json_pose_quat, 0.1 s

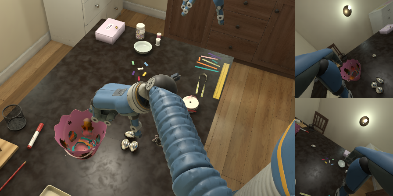R 660 -493 372, 0 0 -100, 100 0 0, 154, tips 26 -17 196, 37 167 199, 7 168 200, -22 168 194. L 773 228 325, 9 -1 -100, -99 8 -9, 110, tips 27 18 196, 26 -167 198, 11 -70 120, -18 -64 106. Camera 472 790 1139, 22 -64 -74, -92 -38 6
{"right": {"position": [0.660, -0.493, 0.372], "rotation": [0.002, -0.707, -0.707, 0.000], "gripper": 0.154, "thumb": [0.026, -0.017, 0.196], "index": [0.037, 0.167, 0.199], "middle": [0.007, 0.168, 0.200], "ring": [-0.022, 0.168, 0.194]}, "left": {"position": [0.773, 0.228, 0.325], "rotation": [0.029, -0.676, 0.736, -0.032], "gripper": 0.110, "thumb": [0.027, 0.018, 0.196], "index": [0.026, -0.167, 0.198], "middle": [0.011, -0.070, 0.120], "ring": [-0.018, -0.064, 0.106]}}

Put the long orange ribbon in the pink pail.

{"done": true}
